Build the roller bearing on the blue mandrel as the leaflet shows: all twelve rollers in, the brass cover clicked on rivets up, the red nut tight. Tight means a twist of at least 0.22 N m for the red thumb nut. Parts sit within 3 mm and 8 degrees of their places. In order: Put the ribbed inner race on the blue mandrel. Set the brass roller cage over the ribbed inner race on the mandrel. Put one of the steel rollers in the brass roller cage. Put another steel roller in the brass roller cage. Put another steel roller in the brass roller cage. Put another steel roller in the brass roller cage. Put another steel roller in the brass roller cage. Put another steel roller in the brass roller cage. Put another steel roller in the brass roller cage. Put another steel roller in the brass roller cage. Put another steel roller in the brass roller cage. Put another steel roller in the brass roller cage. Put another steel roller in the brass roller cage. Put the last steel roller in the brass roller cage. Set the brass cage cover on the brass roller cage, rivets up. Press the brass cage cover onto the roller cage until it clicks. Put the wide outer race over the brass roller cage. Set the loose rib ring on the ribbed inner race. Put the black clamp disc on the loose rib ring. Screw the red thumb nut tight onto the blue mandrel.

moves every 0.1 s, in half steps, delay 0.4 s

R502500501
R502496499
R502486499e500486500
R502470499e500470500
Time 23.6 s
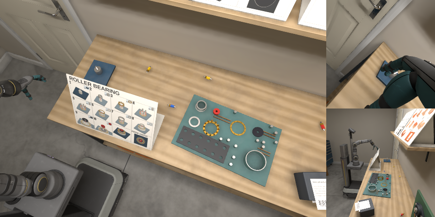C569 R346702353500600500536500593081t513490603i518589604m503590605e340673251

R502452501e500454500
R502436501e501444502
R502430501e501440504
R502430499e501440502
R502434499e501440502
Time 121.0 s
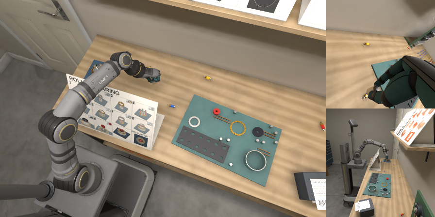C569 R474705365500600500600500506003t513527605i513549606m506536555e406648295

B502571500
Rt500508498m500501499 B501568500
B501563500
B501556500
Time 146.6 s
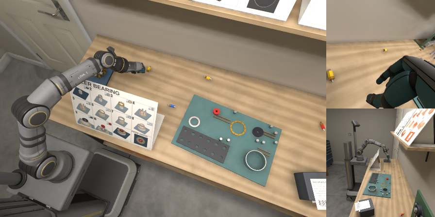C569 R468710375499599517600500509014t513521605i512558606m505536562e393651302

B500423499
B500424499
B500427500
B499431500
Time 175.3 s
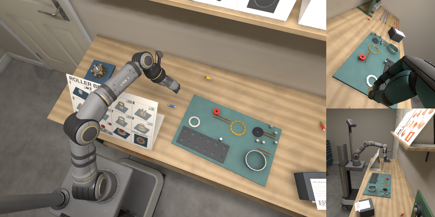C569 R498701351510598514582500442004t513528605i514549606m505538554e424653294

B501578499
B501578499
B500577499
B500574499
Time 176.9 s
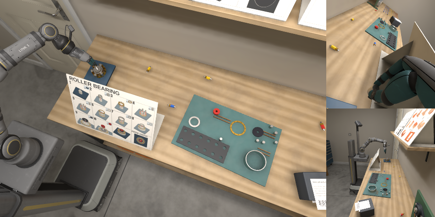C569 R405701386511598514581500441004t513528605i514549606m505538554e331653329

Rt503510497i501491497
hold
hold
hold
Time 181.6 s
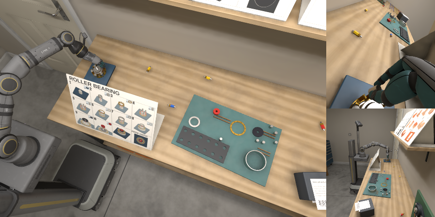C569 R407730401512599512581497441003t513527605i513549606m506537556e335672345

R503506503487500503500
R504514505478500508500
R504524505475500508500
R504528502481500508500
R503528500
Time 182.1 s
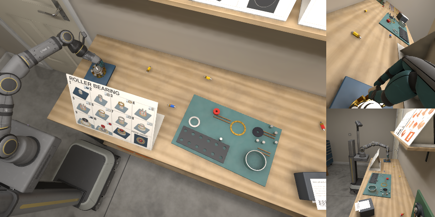C569 R407729401512599512581497441003t513527605i513549606m505537556e336673345

R502524499
R503518500
hold
hold
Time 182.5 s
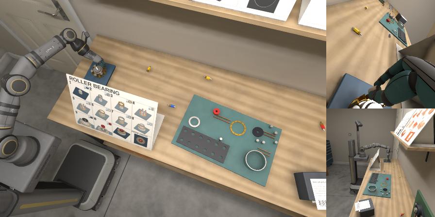C569 R407732402508600501581494442003t513527605i513549606m505537556e341682347

hold
hold
Rt500505499i500498500m500500501
Rt500503499i500499500
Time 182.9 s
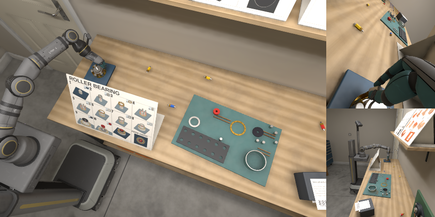C569 R408735402507600500581494442002t513528605i513547606m505537556e341684348

Rt500501500i500501500m499500500
Rt500498500m500500499
Rt500497500i500502500
Rt500496500i500503500
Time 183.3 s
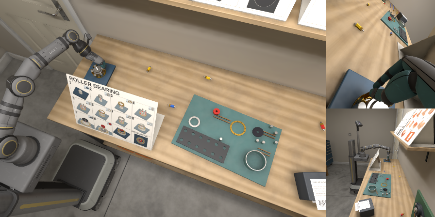C569 R408735402507600500581494442000t514531604i514544605m505537557e341684348

Rt500496500i500504500
Rt500494500i499508500m500500501
Ri499509500m500499503
Rt499496500
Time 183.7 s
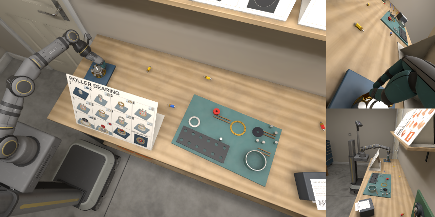C569 R408735402507600500581494442000t514529604i514545605m505537556e341684348

Rm500499503
Rm500500502
Rm500500502
Rm500500502
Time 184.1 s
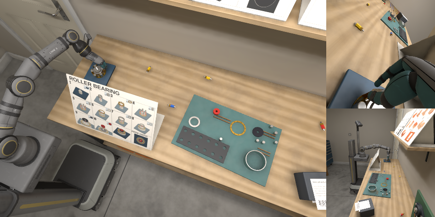C569 R408735402507600500581494442008t513524604i513553605m505536558e341684348

Ri500501501
Rm500501501
hold
Rt499499501
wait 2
R499500498
hold
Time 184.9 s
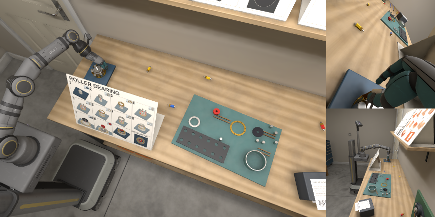C569 R408735402507600500581494442011t513523605i513557606m506537562e341684348

Rt499499500
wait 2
R499498498509510495500t498497500
R499496496519520492500
R496494493529530488500t498496500i500501500
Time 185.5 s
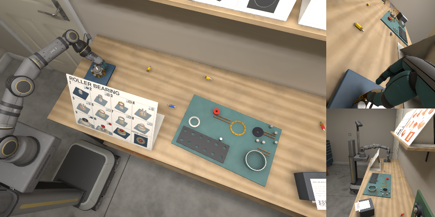C569 R408735402507600500581494442011t513523605i513557606m506537562e341684348

R497494490534534487500
R495494491536536487500t500499500
R495496491536536487500t501501500
R492496491534536487500
R494498490534534487500
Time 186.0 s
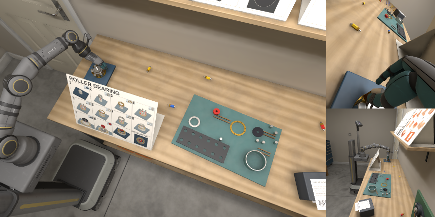C569 R407735402512599508575497434014t512521605i513557606m506537562e338679347

R491500489528528489500
R488502489520520493500
R489502491512512495500
R495500494
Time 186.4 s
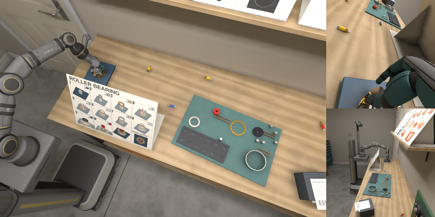C569 R407734401521595523562505421014t512521605i513557606m506537562e334674346

hold
hold
hold
Rt500504500i499496500
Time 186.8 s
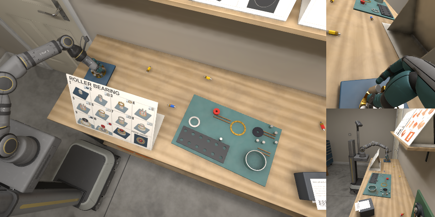C569 R405734400528591531553512416014t513521605i513557606m506537562e331671345

Rt500506500i500494500
Ri500493500
Rt500505500i501493500
Rt500505500i501493500
Rt500501499i500497499
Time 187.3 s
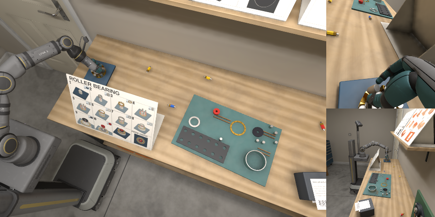C569 R405734399529591531553512416011t513523605i513556606m506537562e331671345

Rt500505498i501493497
Rt500507497i501491496m500500497
Rt501508498
Rt501508498i501492498
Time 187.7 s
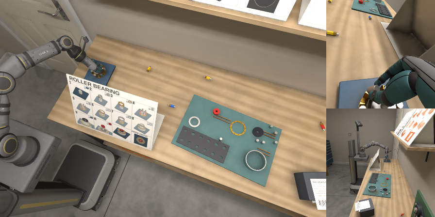C569 R405734399529591531553512416004t513527605i513550607m506537562e331671345

Ri501493498m500500497
hold
hold
Rm500500497
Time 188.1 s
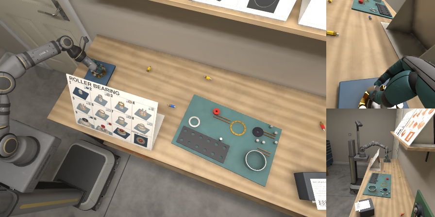C569 R405734399529591531553512416004t512527604i513549605m506537560e331671345

R500496500497498503500
R500488500491492505500
R501482502485484510500
R503482503476476515500
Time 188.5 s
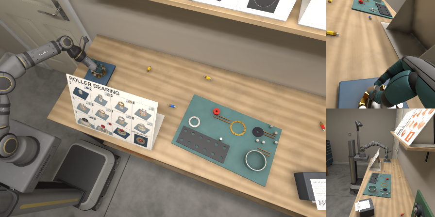C569 R405734399529591531553512416003t513527604i513549606m506537557e331671345

R507484505467468520500
R509486508464464523500
R512488511463460524500
R513488512463460524500
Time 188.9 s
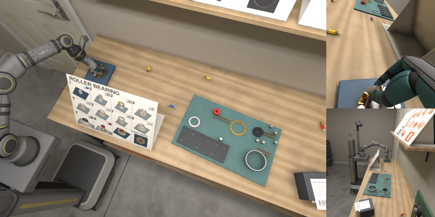C569 R405733400523593527557509419003t513527604i513549606m506537555e332671345

R512490511466466521500
R508494506476476515500
hold
hold
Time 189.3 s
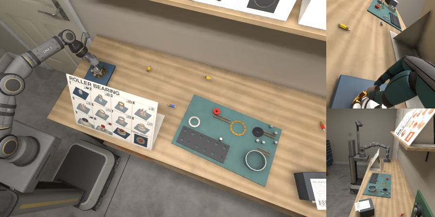C569 R406731401508599511571502430003t513527604i513549606m506537555e339677346

hold
hold
hold
R504502502497478508500
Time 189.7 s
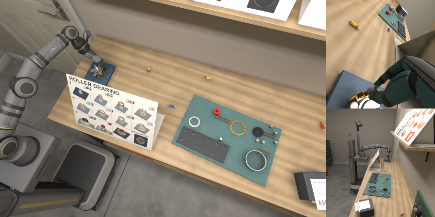C569 R407730401501600501578500438003t513527604i513549606m506537555e344685347

R507502502492458518500
R507502502492456518500
R506500500
hold
hold
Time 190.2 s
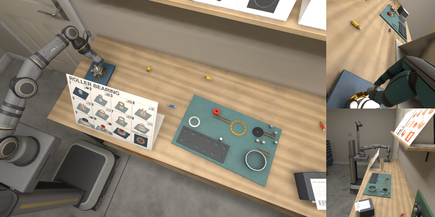C569 R407731401498600500583502444003t513527604i513549606m506537555e344683346

hold
hold
R502506499
R502514499
